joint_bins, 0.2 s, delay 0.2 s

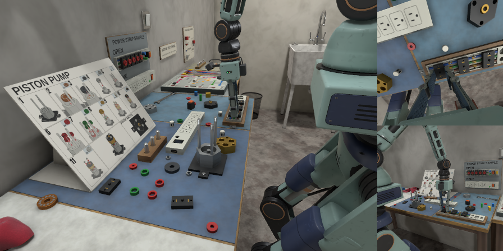R joints 29 41 -2 124 -9 22 -28, 326 -197 46, -13 -1 -99, 12 -99 0, 28. Torso joints 362. Base. Camera 158 589 368, 37 -82 -44, -92 -40 -3

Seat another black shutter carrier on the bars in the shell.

128 128 128 128 128 128 128 80 128 128 128 128
